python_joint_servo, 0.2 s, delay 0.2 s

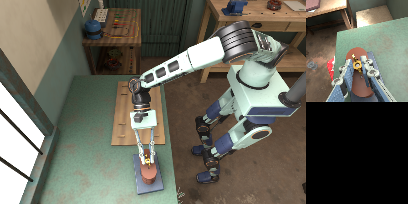R joints -41 60 -39 90 -90 -78 -136, 526 343 135, -11 73 -67, 99 14 -2, 19. Torso joints 411. Base. Camera 533 640 814, -4 -65 -76, -100 2 3
arm.servo_j([-0.714, 1.044, -0.677, 1.579, -1.566, -1.354, -2.379])
arm.gripper.move(0.019)
torso.move(0.411)
base.move(0.000, 0.000, 0.000)

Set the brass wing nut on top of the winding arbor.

arm.servo_j([-0.712, 1.051, -0.673, 1.577, -1.562, -1.352, -2.383])
arm.gripper.move(0.001)
